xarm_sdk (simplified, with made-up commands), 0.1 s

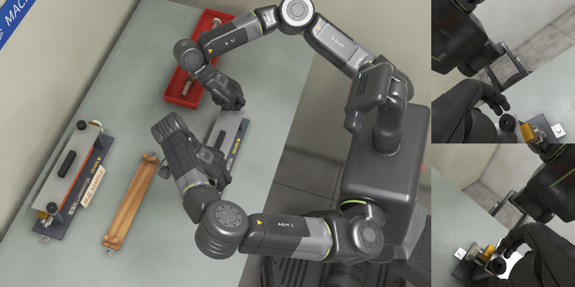R 488 -130 122, 0 1 -100, -100 -6 0, 34, tips 15 22 124, 24 71 125, 7 72 126, -10 42 60, -22 40 55. L 446 134 122, 0 0 -100, 100 6 0, 34, tips 15 -22 125, 24 -71 125, 6 -72 126, -10 -41 61, -22 -40 54. Base. Camera 219 784 1456, 16 -49 -85, -95 -33 1
right.set_servo_cartesian([487.9, -129.9, 122.4, 179.9, 0.5, -86.6])
right.set_gripper_position(302)
right.move_thumb(15.0, 22.4, 124.3)
right.move_index(23.6, 70.8, 124.9)
right.move_middle(6.8, 72.3, 125.5)
right.move_ring(-10.5, 41.7, 60.3)
right.move_little(-21.8, 39.9, 54.5)
left.set_servo_cartesian([446.0, 134.3, 122.4, 179.8, -0.2, 93.6])
left.set_gripper_position(305)
left.move_thumb(15.1, -21.9, 124.6)
left.move_index(24.0, -70.8, 125.3)
left.move_middle(6.1, -71.7, 125.6)
left.move_ring(-9.7, -40.9, 60.5)
left.move_little(-21.7, -40.0, 54.1)
base.move(0.0, 0.0, 0.0)

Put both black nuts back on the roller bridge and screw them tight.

right.set_servo_cartesian([488.0, -128.7, 124.4, 180.2, -0.1, -57.1])
right.set_gripper_position(309)
right.move_thumb(15.2, 21.5, 124.3)
right.move_index(23.6, 71.1, 124.8)
right.move_middle(6.8, 72.1, 124.8)
right.move_ring(-10.5, 40.2, 64.1)
right.move_little(-20.9, 37.9, 57.5)
left.set_servo_cartesian([444.0, 134.5, 124.3, 180.0, 0.3, 123.1])
left.set_gripper_position(311)
left.move_thumb(15.2, -21.0, 124.6)
left.move_index(23.9, -71.1, 125.3)
left.move_middle(6.0, -71.9, 125.6)
left.move_ring(-9.7, -40.9, 62.5)
left.move_little(-21.2, -39.9, 55.3)
base.move(-0.2, 0.0, 0.0)
